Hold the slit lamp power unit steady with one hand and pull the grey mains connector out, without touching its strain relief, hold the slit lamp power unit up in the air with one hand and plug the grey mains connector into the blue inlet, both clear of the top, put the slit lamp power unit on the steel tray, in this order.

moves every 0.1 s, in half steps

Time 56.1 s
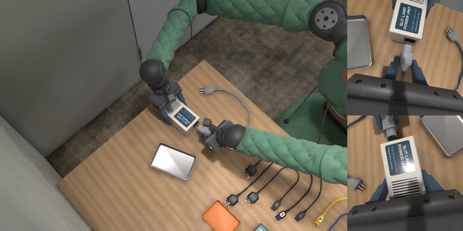C567 R489865409536586465430500428076e514862538 L516865388460584538569500572031e625741315

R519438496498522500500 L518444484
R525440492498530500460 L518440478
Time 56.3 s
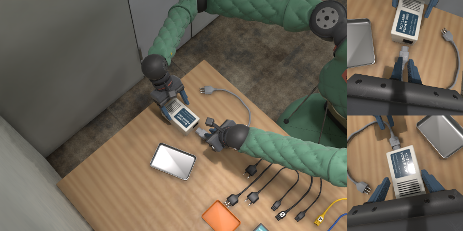C567 R491859409533586462425500434080e514860538 L518859386460583539570500572004e629740311

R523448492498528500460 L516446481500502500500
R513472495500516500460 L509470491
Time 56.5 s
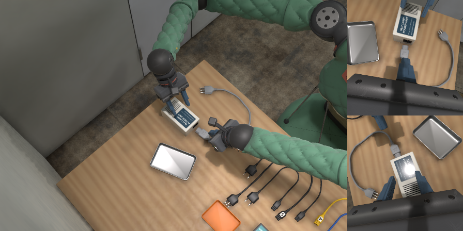C567 R493854408529586458418499443040e514858540 L520853384460583539570500571000e634738309

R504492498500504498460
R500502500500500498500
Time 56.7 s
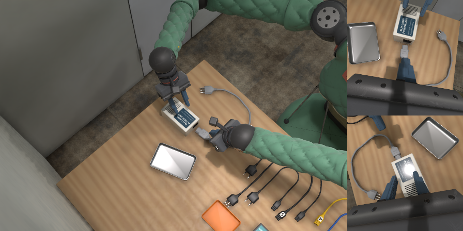C567 R494853408528586457417500445032e514858540 L520852384460583539570500571000e634738308

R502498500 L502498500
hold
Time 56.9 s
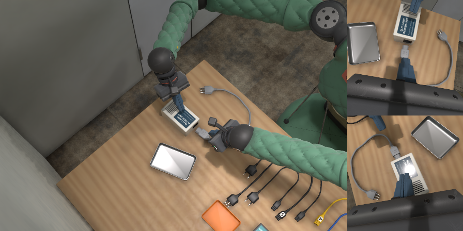C567 R493853408529586457417500445000e514858540 L519853384461583539570500571000e634738308

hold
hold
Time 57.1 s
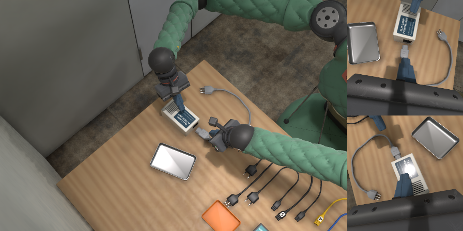C567 R494853408529586457417500445000e514858540 L520852384461583539570500571000e634738308

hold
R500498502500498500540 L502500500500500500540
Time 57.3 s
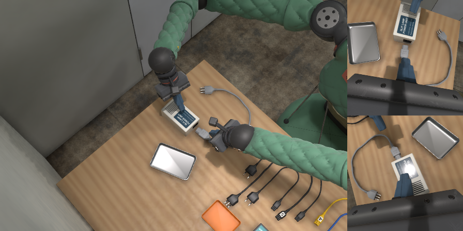C567 R494853408529586457417500445000e514858540 L520852384460583539570500571000e634738308

R498498504500496500540 L502504500500498500540
R491500507500494500540 L502510502500498498540
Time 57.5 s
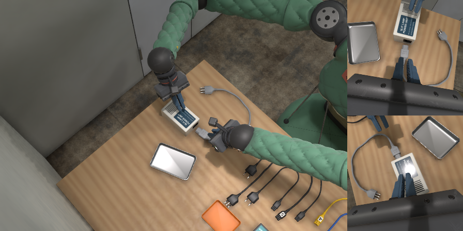C567 R493853408529586458418500443017e514858540 L520853384460583539570500571021e634738308

R487504511500492500540 L502514502500498498525
R485504513500490500540 L502516502500496498500
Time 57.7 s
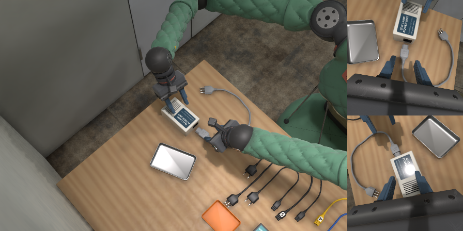C567 R491854410531586459419500441057e514858540 L519855384461583539570499572046e633739309

R485504513500490502538 L502516502498496498500
R485502513500490502500 L502516502498496498500
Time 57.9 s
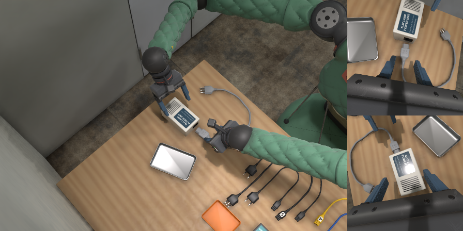C567 R490855411532586460422500438095e514858540 L519857384461584538568499573046e631738311

R482504514500490500500 L502518502500496498500
R483504512500490500500 L502518502500496498500
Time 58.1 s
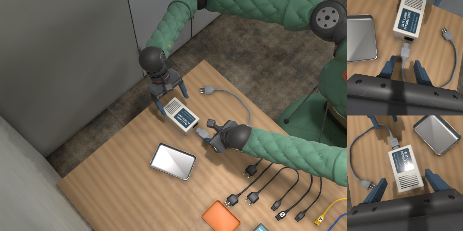C567 R487855412534586461424500435095e514858540 L519859385461584537567498574046e630738312

R485506511502490500500 L502518502500496498500
R491510507502490502500 L500518504500496498500
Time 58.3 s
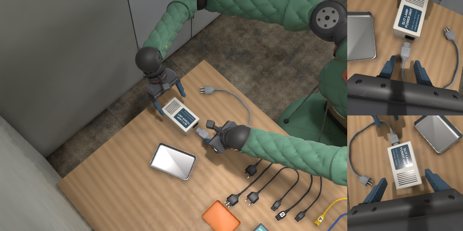C567 R485856414535586463427500432095e514859539 L519862385462585537566497575046e629739313

R498516502500492502500 L497522506
R507528495 L493526509
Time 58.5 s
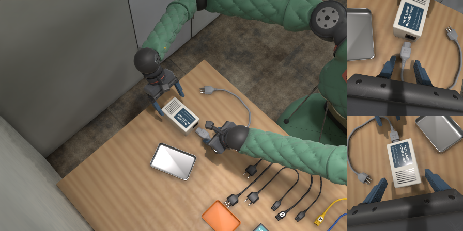C567 R485858414536586464429500430095e514859539 L519864385462585537565497576046e626739315

R516538485 L489530513
R520540482 L489530513
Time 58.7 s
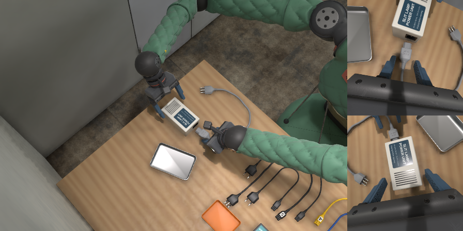C567 R485862413536586464429500429095e514861539 L518867386462585537565497576046e623741316

R522538482 L491528513
R518528486 L493518509
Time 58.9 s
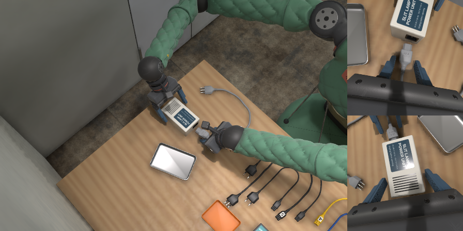C567 R488866411536586464429500429095e515863539 L516871388462585537565497576046e620743318

R511516491 L495510506
R506506497
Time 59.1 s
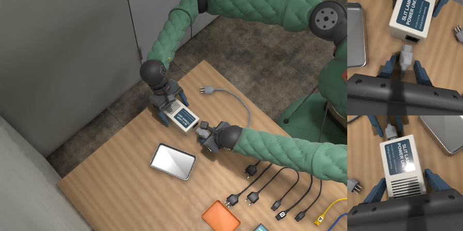C567 R489870410536586464429500430095e515864539 L515873389462585536565497576046e619743319

hold
hold
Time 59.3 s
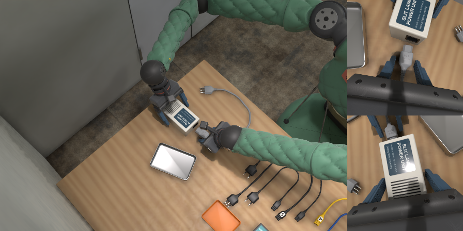C567 R489870410536586464429500430095e515864539 L515873389462585536565497576046e619743319

hold
R502496498500500500460 L502498500500500500460
R502496498500500500460 L502498500500500500460
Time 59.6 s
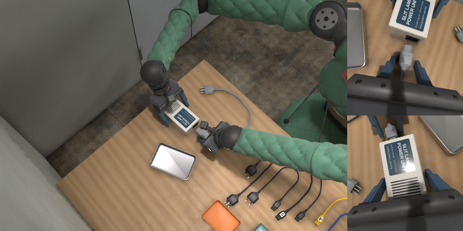C567 R489870410536586464429500430095e515864539 L515873389462585536565497576046e619744319

R502496500500500500460 L502496500500500500460
R504496500500500500460 L502496500500500500470
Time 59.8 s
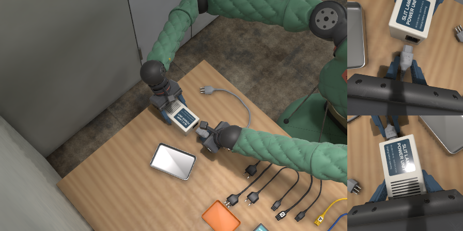C567 R489870409536586464429500430075e515864539 L515873389462585536565497576029e619744319

R504496500500500500490
R504496500500500500490
R504494500500500500490 L504494500
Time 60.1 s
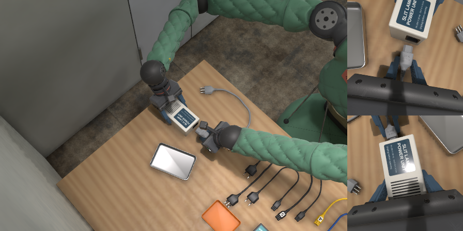C567 R489870409536586464429500430075e515864539 L515873389462585536565497576029e619744319

R504492500 L504488498
R504484500 L504476498500500504500
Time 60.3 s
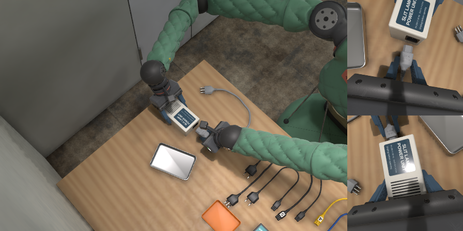C567 R489870409536586464429500430075e515864539 L515873389462585536565497576029e619743319

R504474500 L506464497499500506500
R506460499500504500500 L509452495499500506500
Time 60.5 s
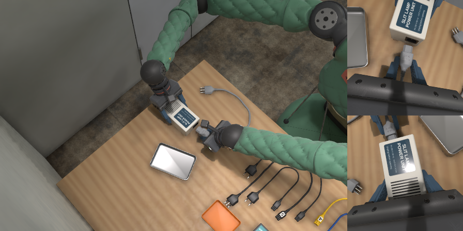C567 R489869409536586464429500430075e515863539 L515869389460584536565498576029e621741319

R508452497498510500500 L511446491502502504500
R513440495498516498500 L516440483502504504500
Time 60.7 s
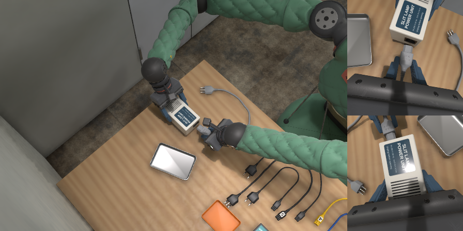C567 R490865409534586463427500432075e514862539 L516864388459584537566499575029e625739317

R519432494498526498500 L518436478
R525430492498532500500 L520432476500506502500
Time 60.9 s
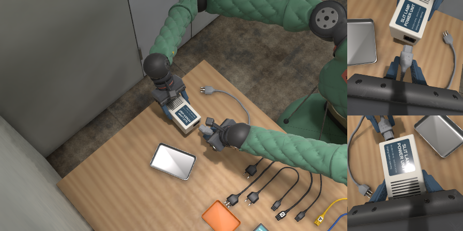C567 R492858408531586460421500439075e514860539 L518857385458583537567500575029e630737313

R529430493498536500500 L523432474500508500500
R531428491498536498500 L523432472500508500500e537512451
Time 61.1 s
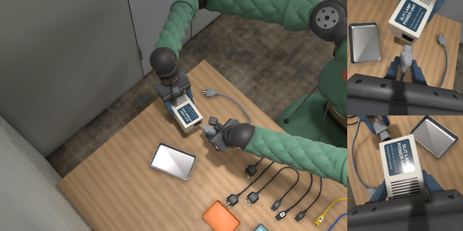C567 R495851408525586456413500451075e514857540 L520850383459583538569500573029e636737308

R529430489498536500500 L521434470500506500500
R529432491498538500500 L521434472500506500500
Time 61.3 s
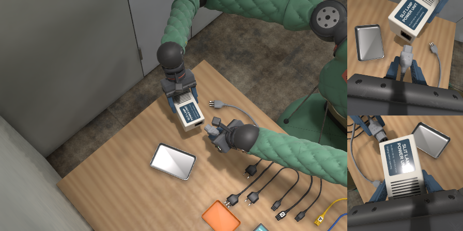C567 R497846407521586454408500460075e513855541 L521845380460583539570500571029e642736304

R531434493498538500500 L521438474500506500500
R531438491498538500500 L518442476500506500500
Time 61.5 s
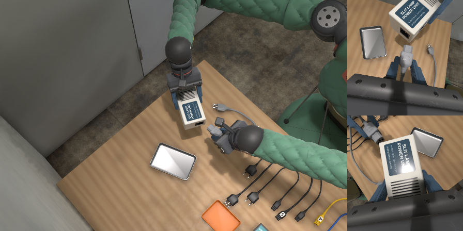C567 R500840406513586451404500474075e513852540 L523838377461583540572500570029e647736300

R529444489498538500500 L516448479
R529452487498536500500 L514458483
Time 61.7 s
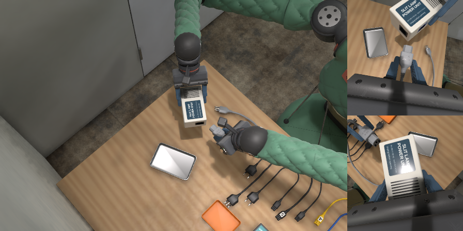C567 R503833404504586449400500492075e512850539 L525831374461583541573500568029e651736298

R531460487498536500500 L511466487500502500500
R531464487498538500500 L509468487
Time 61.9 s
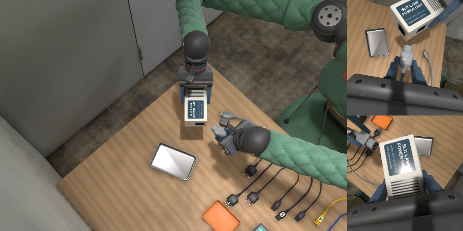C567 R506829403497586449400500506075e510848537 L526828373462583541573501568029e653736296

R531466487498538500500 L509470487e503506492
R531464489498536500500 L509470489e503504494
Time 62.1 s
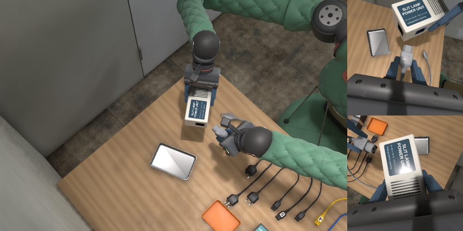C567 R509827401490586450402500520075e509846534 L527825371462583541574500568029e655736296

R533464489498536500500 L509470491e501506494
R531468487498536500500 L509474491e499508494
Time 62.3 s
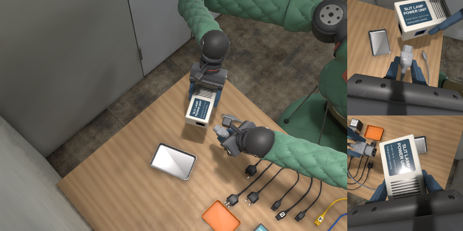C567 R512824400483586452406500534075e507844530 L528822370462583541574500568029e657735295

R531472487498538500500 L509476495e497508494
R530478485498536500500 L512482501e494506495
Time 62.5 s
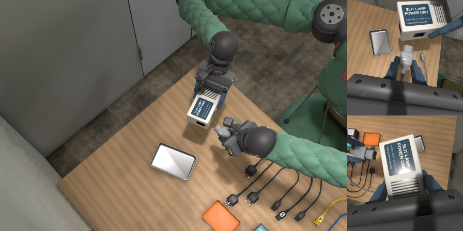C567 R515821399476586455412501547075e505842525 L528820370462583541574500568029e658735295

R532484485500536502500e484468462 L513488507e492504499
R529488487500534502500e488448477 L515494512500502500500e490504501
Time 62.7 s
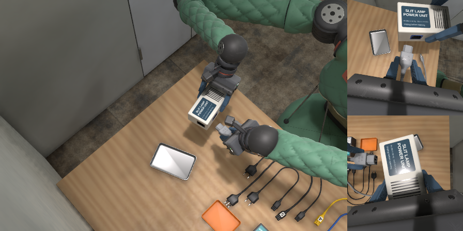C567 R518821397470586459419500559075e503839521 L529819370462583541574500568029e659734295

R527488489498530502500e491446485 L515496514e488506501
R523492492498524500500e493458487 L513496511e488508501
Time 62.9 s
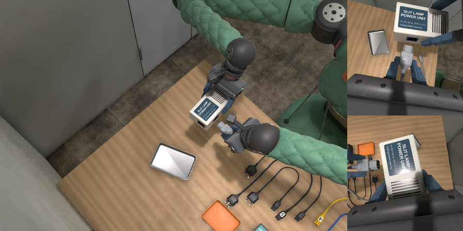C567 R521820396465586463427500569075e502832519 L531819372462583541574500567029e660733296

R515492495498516500500e497472492 L507496507e486508499
R508492497498508502500e498484496 L506498505e486510497
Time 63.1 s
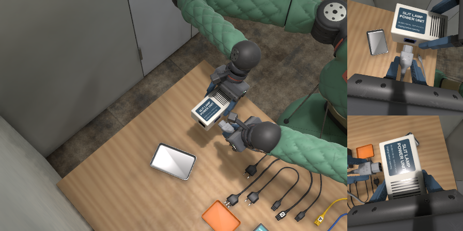C567 R522820395463586465432501573075e501828518 L531818373462583541574500567029e660733296

R506492499e498494498 L504498502e484510496
Re500502498 Le486512495
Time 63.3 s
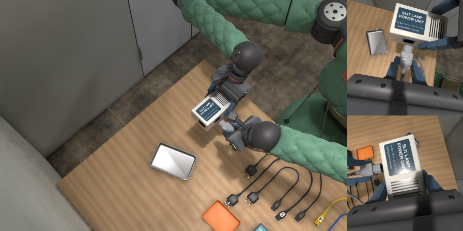C567 R523820395463586465433501574075e501827518 L531819373462583541574500567029e660733296

R504490500500500502500
L504496498
